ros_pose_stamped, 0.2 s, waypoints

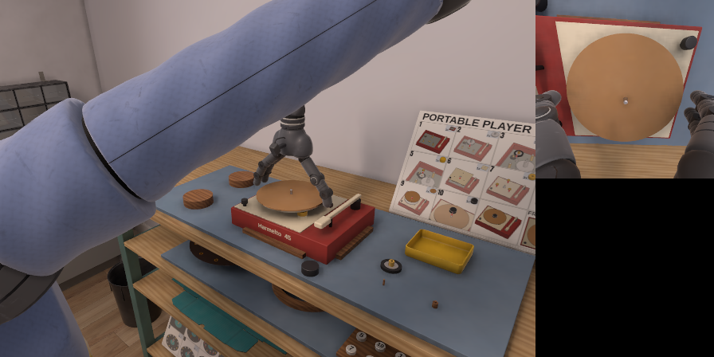R 734 -124 95, -1 2 -100, 2 100 2, 152, tips 0 -111 163, 15 111 164, -15 110 165. Base. Camera 29 -657 506, 69 61 -39, 65 -76 -3
pose: {position: {x: 0.7345, y: -0.1240, z: 0.0951}, orientation: {x: -0.008, y: -1.000, z: -0.008, w: 0.003}}
gripper: {position: 0.1523}
thumb: {thumb_x: 0.0000, thumb_y: -0.1106, thumb_z: 0.1634}
index: {index_x: 0.0152, index_y: 0.1110, index_z: 0.1643}
middle: {middle_x: -0.0152, middle_y: 0.1102, middle_z: 0.1647}
base: {forward: 0.0000, left: 0.0000, turn_left: 0.000}

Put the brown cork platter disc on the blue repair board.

pose: {position: {x: 0.7348, y: -0.1238, z: 0.0852}, orientation: {x: -0.008, y: -1.000, z: -0.008, w: 0.002}}
thumb: {thumb_x: 0.0000, thumb_y: -0.1089, thumb_z: 0.1643}
index: {index_x: 0.0152, index_y: 0.1088, index_z: 0.1652}
middle: {middle_x: -0.0152, middle_y: 0.1072, middle_z: 0.1660}
